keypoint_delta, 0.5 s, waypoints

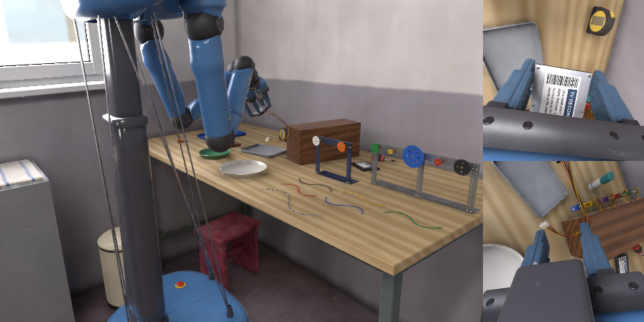R 79 256 1633, 32 77 56, 84 -50 21, 42. L 58 302 1851, 39 84 37, 75 -52 41, 69. Base. Camera 1301, -1 29 96, 100 3 0

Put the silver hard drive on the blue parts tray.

R502498496498501498498502499 L470485578419523531551489467 B500500500
